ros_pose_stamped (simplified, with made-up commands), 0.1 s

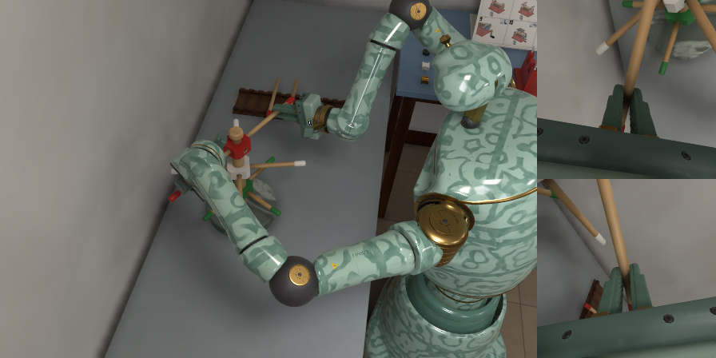R 589 1 270, 97 -4 -25, 25 -6 97, 11. L 664 312 271, 44 -28 -85, -84 20 -50, 10. Base. Camera 136 915 1232, 30 -56 -77, -89 -46 -1
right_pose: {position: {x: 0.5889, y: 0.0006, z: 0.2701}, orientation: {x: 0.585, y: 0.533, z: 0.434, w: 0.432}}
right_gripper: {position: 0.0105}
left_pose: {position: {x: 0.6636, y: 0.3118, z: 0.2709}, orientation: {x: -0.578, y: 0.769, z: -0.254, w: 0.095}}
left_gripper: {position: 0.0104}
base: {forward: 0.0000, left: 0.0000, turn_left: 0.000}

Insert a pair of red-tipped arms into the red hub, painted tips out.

right_pose: {position: {x: 0.5882, y: -0.0011, z: 0.2696}, orientation: {x: 0.585, y: 0.533, z: 0.433, w: 0.432}}
right_gripper: {position: 0.0215}
left_pose: {position: {x: 0.6638, y: 0.3129, z: 0.2710}, orientation: {x: -0.578, y: 0.769, z: -0.255, w: 0.095}}
left_gripper: {position: 0.0214}
base: {forward: 0.0000, left: -0.0001, turn_left: 0.000}
